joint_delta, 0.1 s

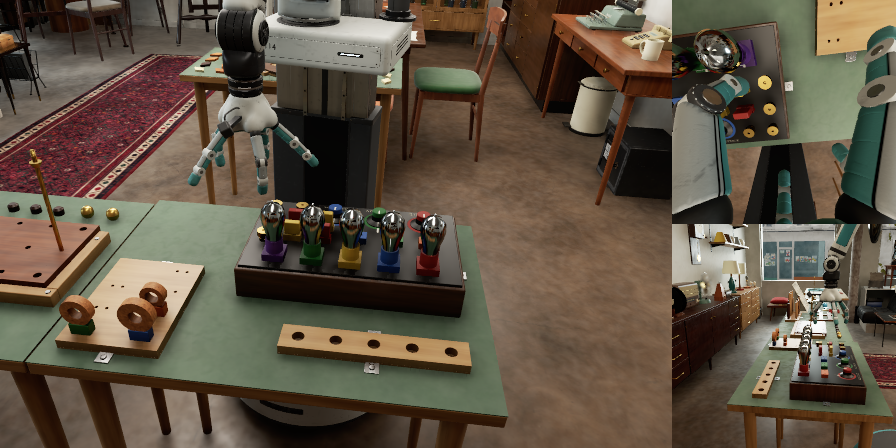R joints -3 26 130 0 24 143, 447 23 194, -1 0 -100, -77 -64 1, 133, tips 0 -73 147, 112 -36 129, 44 61 147, -44 61 147, -112 -36 129. Torso joints 812. Base. Camera 1265 424 633, -82 -23 -53, -29 96 3

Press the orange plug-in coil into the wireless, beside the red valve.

R510531460496504389486t500504500i500500500m494492500r506492500l500500500
